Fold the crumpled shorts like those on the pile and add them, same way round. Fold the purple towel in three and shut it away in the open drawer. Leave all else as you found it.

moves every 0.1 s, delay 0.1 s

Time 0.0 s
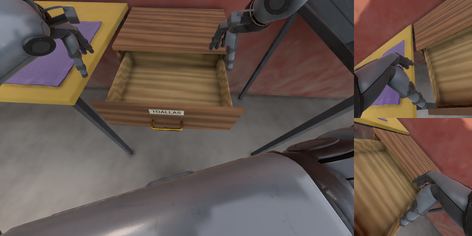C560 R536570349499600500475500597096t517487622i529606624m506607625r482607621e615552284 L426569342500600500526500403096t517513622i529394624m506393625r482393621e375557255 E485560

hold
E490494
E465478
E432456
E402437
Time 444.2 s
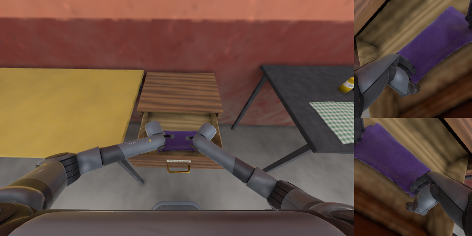C553 R530689334499591458503542591032t517523623i526571625m506571624r485571621e581616259 L475689337498591458496458409033t517478624i526429624m506429625r485429621e410604278 E500553

R500482500502500500500 L499480500502500500500e490492501
R500481500503499500500 L499478500503500500500
R500480500503499500500t500501500i500499500r500499500 L499477500503500500500r500499500
R499479498504499500500m500499500 L497476499503501500500
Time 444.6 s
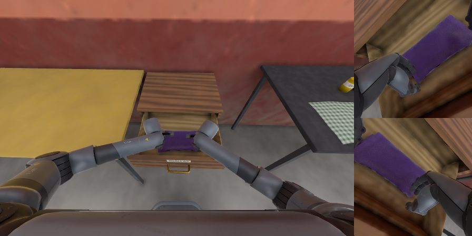C553 R530681334498592462503538592032t517523623i526571625m506571624r485571621e585615257 L475681337499593462496462407033t517478624i526429624m506429625r485429621e406601278 E500553

R498478495505499500500i500498500m500498500r500498500 L496474499504501500500i500499500
R498478493505499500500t500504500m500499500r500499500 L494473499505501500500
R497477492505498500500t500501500i500498500m500498500r500499500 L493474499505501499500m500499500
R497478490506498500500t500504500i500497500r500499500 L492475498504501499500
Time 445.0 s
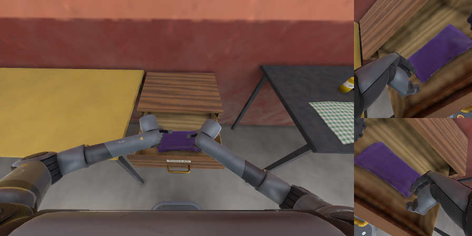C553 R529672332499595469501531595028t517524623i526569625m506570624r485570621e588614254 L473670337498595468495468405033t517478624i526428624m506429625r485428621e400598276 E500553

R497480489506499500500t500501500i500499500m500498500r500498500 L491474498504501500500t500501500
R496482488505499500500t500503500i500498500m500499500r500499500 L491474498505501500500e485486496
R496484488505498500500t500499500i500499500r500499500 L490474498505501500500r500499500
R495487487505498500500t500499500m500499500r500499500 L490475498504501500500
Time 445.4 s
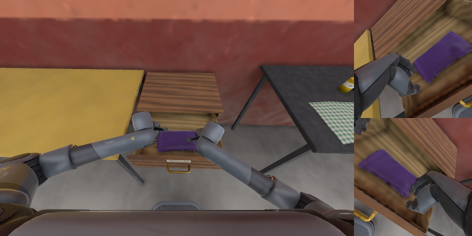C553 R528663328500597477499523597024t517527623i525567625m506568624r486568621e591614249 L470659337499597475494475403034t517479624i526428624m506428625r485428621e393593274 E500553

R494490487505498500500t499500500m500498500r500498500 L490475497504501500500i500499500m500499500
R495494487505498500500t500504500i500498500m500499500 L490475497504501500500
R495498488505498501500t500501500i500499500m500498500 L490475498504501500500t500501500
R494500487504498501500t501503499i500497499 L490476498503501500500
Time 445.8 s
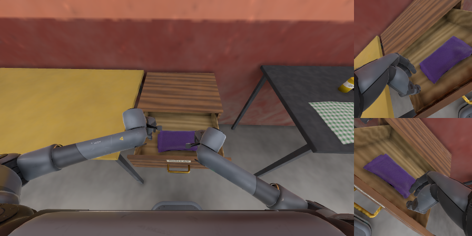C553 R526658323500599485496515599022t517528623i525566625m506567624r486566621e593613244 L465648336499598482492482402035t517479624i526427625m506427625r485427621e387588271 E500553

R493500486504498500500t500500501i500499500r500499500 L490476498502500500500t500501500i500499500r500499500
R491500486504498500500t500503500i500498500 L490475498502500500500
R491500485503498501500t500500501i500500501m500499500r500498500 L490475498503501500500t500501500m500499500
R490500484503498501500 L490476498
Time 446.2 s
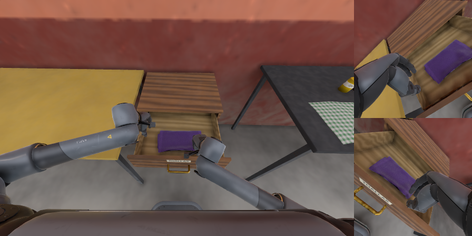C553 R523658317500600491493509599018t517530624i525564625m506565624r486566621e594614239 L461637336499599486492486401036t517480624i526426625m506427625r485426621e382582268 E500553

R490500484504498500500i500499500m500498500e502500491 L490476498502501500500t500501500m500499500r500499500e488479493
R488500484504498500500r500499500 L489475498503501499500
R488500483504498501500t500501499r500499500 L488476498503501500500t500501500i500499500m500499500
R487500482504498501500m500499500r500499500 L488476498502501500500
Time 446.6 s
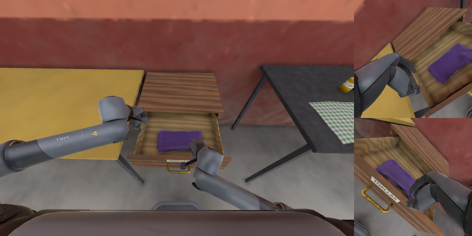C553 R518658311500600497490503599017t517530624i525563625m506563624r486564621e594613234 L456626335500600490490490401038t517480624i526426625m506426625r485426621e377573264 E500553

R486501481503498500500t500502500m500501500r500499500 L489476498502501500500
R486501482503498500500t500501500i500499500m500499500r500499500 L491478498502501500500
R488501484503498501500r500499500 L493480498502501500500t500501500r500499500e499517485
R488501485503498501500t500503499i500498499m500499500r500499500 L492481499503501500500e512563479
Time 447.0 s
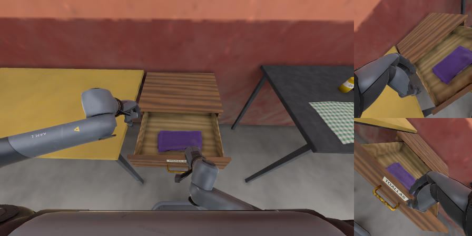C553 R512658303499600502488498599015t517531624i525563625m506563624r486563621e592614230 L451616334499600494489494401039t516481624i526425625m506425625r485425621e374564260 E500553

R488501485503498501500t499500500i500499500 L489482499503501500500e529588478
R488501485502498500500t500502500i500499500r500499500 L488483499502500500500e542584485
R490501486502499500500t500499500i500501500 L489485498i500499500m500499500e548569493
R491501488502499500500t500502500i500499500m500499500r500499500 L491487499501500501500e546551499
